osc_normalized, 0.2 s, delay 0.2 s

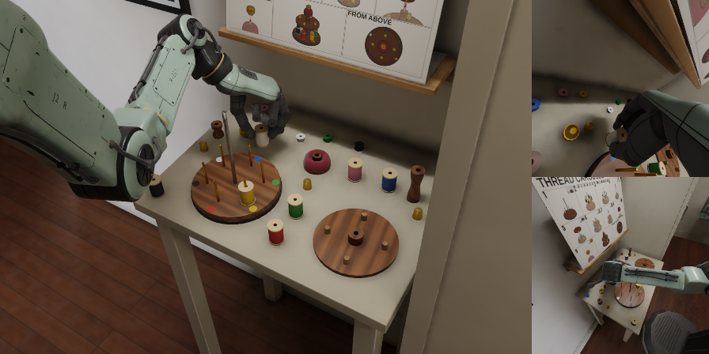R 587 241 71, -8 -12 -99, 85 -53 0, 22, tips 20 35 148, 30 76 150, 8 77 150, -13 50 69. Camera 41 -454 800, 44 56 -70, 73 -67 -8

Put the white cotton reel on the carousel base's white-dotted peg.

[-0.177, 0.040, 0.156, 0.004, -0.008, 0.222, 0.87, 0.000, 0.000, 0.000, 0.000, 0.000, 0.000, 0.000, 0.000, 0.000, 0.000, 0.000, 0.000]
